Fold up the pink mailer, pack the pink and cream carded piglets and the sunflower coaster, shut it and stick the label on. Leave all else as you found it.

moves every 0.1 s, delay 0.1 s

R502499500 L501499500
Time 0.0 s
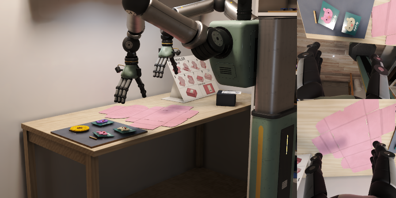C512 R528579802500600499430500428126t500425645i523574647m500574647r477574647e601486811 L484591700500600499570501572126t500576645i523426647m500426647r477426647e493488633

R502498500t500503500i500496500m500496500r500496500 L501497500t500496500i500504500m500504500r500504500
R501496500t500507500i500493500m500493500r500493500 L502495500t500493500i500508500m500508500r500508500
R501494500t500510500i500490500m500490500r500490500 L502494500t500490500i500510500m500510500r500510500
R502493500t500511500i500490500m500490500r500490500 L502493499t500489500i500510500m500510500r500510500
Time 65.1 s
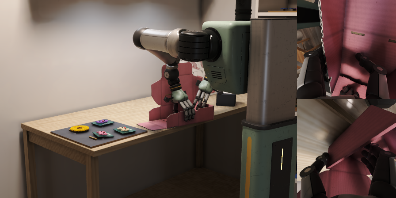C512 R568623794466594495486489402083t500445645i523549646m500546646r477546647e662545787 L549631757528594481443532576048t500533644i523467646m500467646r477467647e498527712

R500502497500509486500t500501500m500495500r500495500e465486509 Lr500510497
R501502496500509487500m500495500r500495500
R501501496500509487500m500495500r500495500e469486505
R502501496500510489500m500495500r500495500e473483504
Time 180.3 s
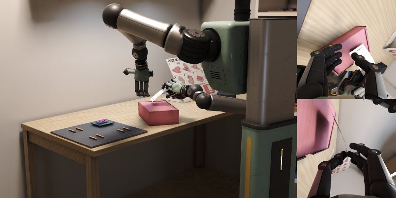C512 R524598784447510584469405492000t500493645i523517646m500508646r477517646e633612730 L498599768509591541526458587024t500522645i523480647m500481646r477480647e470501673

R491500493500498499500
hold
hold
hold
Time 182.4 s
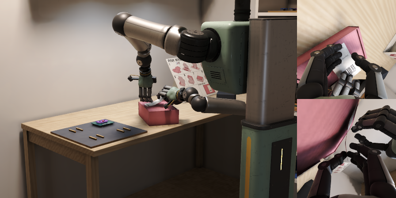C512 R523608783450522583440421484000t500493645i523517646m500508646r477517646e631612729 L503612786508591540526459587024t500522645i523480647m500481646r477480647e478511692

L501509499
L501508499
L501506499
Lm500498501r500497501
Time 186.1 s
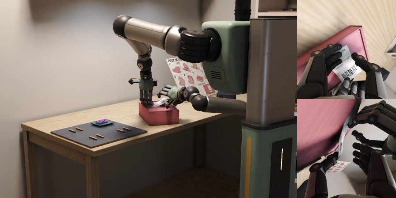C512 R525607784450522584440422485032t500474645i523524646m500524647r477524646e631612729 L504614786508591541526458587024t500522645i523480647m500480647r477481646e478513692

Lr500489503
hold
Li500499500
R502499501 Li500500501
R504499501 Li500501500
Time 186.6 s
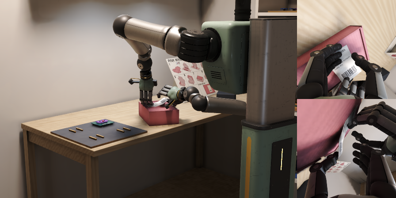C512 R525607784450522584440422485032t500474645i523524646m500524647r477524646e631612729 L504614786509591541526458587024t500522645i523479647m500480647r477480646e478513692

R506500501
R508500501
R510499502
R512499503
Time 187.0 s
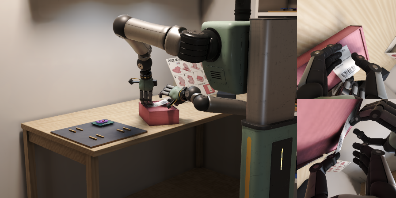C512 R527608784450522583440422485032t500474645i523524646m500524647r477524646e633612729 L504614786509591541526458587024t500522645i523480647m500480647r477480647e478513692

R521497508500500501500 L499502498r500489503
R531493513500500502500 L499497498
R536488518498500507500 L504489499r500489502
R535485520497500512500e544489521 L511481500
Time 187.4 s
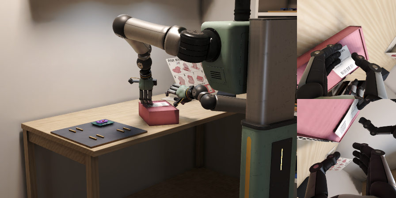C512 R537606789449522583442420485032t500474645i523524646m500524647r477524646e643612732 L503613786508591540526459587029t500522645i523480647m500475648r477476648e478512692

R533484521497500514500 L523480504m500503499r500501499e510487507
R532484522497500515500 L532486506m500506498r500508498e515491514
R532484523496500516500 L533496507m500506498r500509498e515499516
R530484522496500516500 L527503506m500504499r500507499e513503515
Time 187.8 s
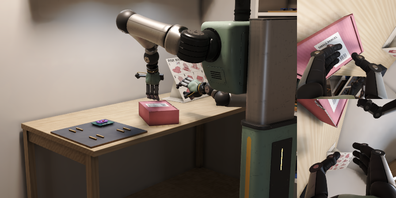C512 R551599798445515582460409490032t500474645i523524646m500524647r477524646e662606741 L514607789508591541526459587027t500522645i523480647m500477647r477475648e482508695

R520489514498499511500 L517510503
L508514501
R500499499 L501515499
R499499499 L499512499
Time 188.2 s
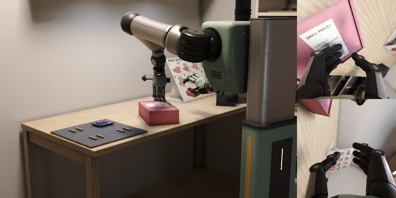C512 R558595804443510581472404492032t500474645i523524646m500524647r477524646e674599745 L520612790508591540526459587025t500522645i523480647m500480647r477480647e486510700

L500510499
L501508499
L501505499r500499500
Li500499500
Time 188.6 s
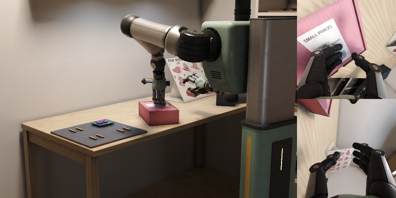C512 R558595804443510581472404492032t500474645i523524646m500524647r477524646e674599745 L520615790508591541526459587023t500522645i523481646m500481646r477482646e486513700

Lr500497501
Lm500498501
L500503499i500497501m500497501r500496501
hold
Rt500499500i500501500m500501499r500501500 Lt500501500i500496501m500496502r500494502
R504493501t500495500i500505500m500505499r500505500 L500498499t500504500i500491501m500491502r500490502
R510486504t500492500i500508500m500508500r500508500 L500491499t500508500i500486501m500486502r500485502
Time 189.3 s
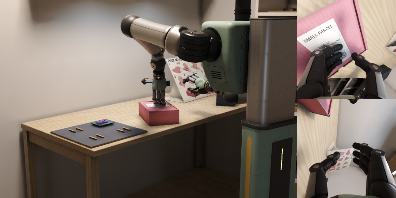C512 R558595804443510581472404492032t500474645i523524646m500524647r477524646e674599745 L520615790508591541526459587023t500522645i523481646m500482646r477482646e486513701

R514482505t500489500i500511500m500511500r500511500 L499474495t500510500i500483501m500482501r500480501
R514482504t500490500i500510500m500510500r500510500 L500455491t500512500i500488500m500485499r500483499
R509487502500501500500 L498452477t500512500i500492500r500491499
Rm500504500 L495460463m500497499r500498499e484472468
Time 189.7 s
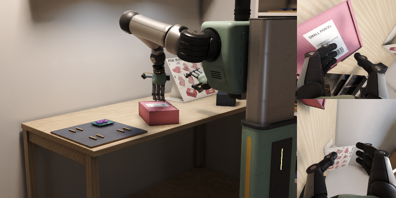C512 R563589806443510581472404492051t500465645i523534646m500534646r477534647e679595748 L520605789508591541526459587048t500531645i523465647m500465647r477464647e485507697

R499499499500500500500 L492469454e481476462
L492473451e481481460
Rt500499500 L493474450e481484457
L493474451e484486457
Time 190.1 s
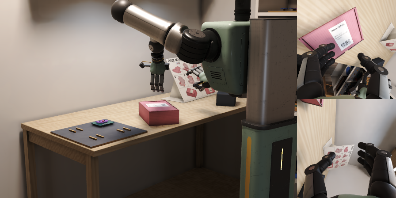C512 R564588807443510582472404493059t500461645i523537646m500537646r477537647e680595749 L517590771508591541526458587060t500539645i523462647m500462647r477461646e477496681

L496482466
L499493486
hold
hold
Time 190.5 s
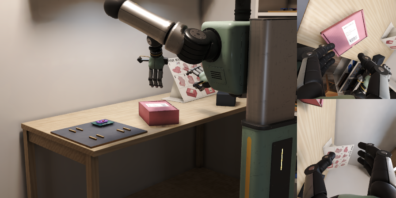C512 R564588806443510582472404493059t500461645i523538646m500538646r477537647e680595749 L515582758508591541526458587060t500539645i523462647m500462647r477461646e472492668

hold
hold
hold
hold
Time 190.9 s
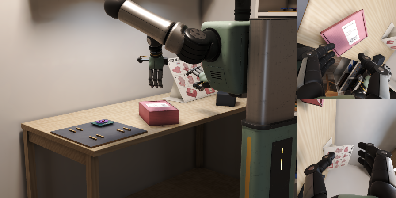C512 R564588807443510582472404493059t500461645i523538646m500538646r477537647e680595749 L516583758508591541526459587060t500539645i523462647m500462647r477461646e472492668

hold
L500500499
hold
hold
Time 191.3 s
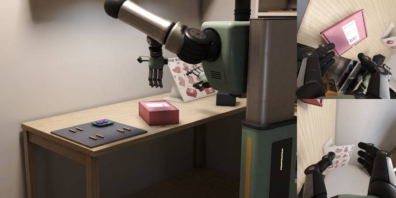C512 R564588807443510582472404493059t500461645i523538646m500538646r477537647e680595749 L515583758508591541526459587060t500539645i523462647m500462647r477461646e472492668

hold
hold
hold
hold
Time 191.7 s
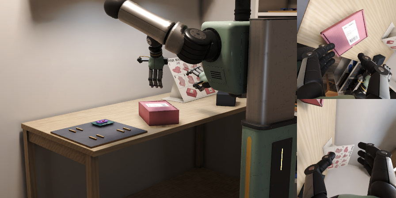C512 R564588807443510582472404493059t500461645i523538646m500538646r477537647e680595749 L515583758508591541526459587060t500539645i523462647m500462647r477461646e472492668

done
